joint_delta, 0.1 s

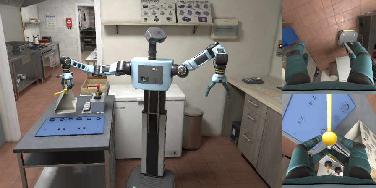R joints -55 61 84 93 73 -115 88, 215 -650 278, 0 0 -100, -46 -89 0, 31, tips 18 -22 131, 19 25 131, -19 7 126, -19 -7 126. L joints 20 128 -21 106 -54 84 -90, 345 477 368, 0 0 -100, 0 -100 0, 112, tips 19 66 131, 19 -66 131, -19 -66 131, -19 66 131. Torso joints 833. Base. Camera 1806 345 820, -92 -23 -31, -24 97 1

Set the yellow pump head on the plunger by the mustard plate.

R500500500502500500501485t500516495i500474490m500494498r500506498 L500499500499500500499500 B470535434
